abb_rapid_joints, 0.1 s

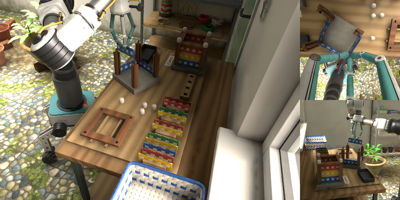R joints -64 91 106 125 -74 115 8, 339 -367 999, 6 -3 -100, -86 -52 -4, 0, tips 0 -9 199, 4 3 199, -4 3 199. Torso joints 223. Base. Camera 254 -1243 1481, 17 73 -67, 98 -19 5
MoveAbsJ [-63.9,90.9,106.3,124.7,-73.8,114.9,7.6], vmax, fine, tool0;
g_MoveTo 0.0;
Set_thumb [0.0,-9.2,198.5];
Set_index [3.8,2.8,198.5];
Set_middle [-4.1,2.9,199.0];
Set_torso [222.7];
Set_base [0.0,0.0,0.0];

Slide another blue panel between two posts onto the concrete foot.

MoveAbsJ [-64.0,93.4,105.7,124.3,-73.9,114.2,9.5], vmax, fine, tool0;
g_MoveTo 8.2;
Set_thumb [0.0,3.7,193.7];
Set_index [-10.9,-6.1,190.8];
Set_middle [13.1,-7.4,190.7];
Set_base [-5.8,-7.2,0.0];
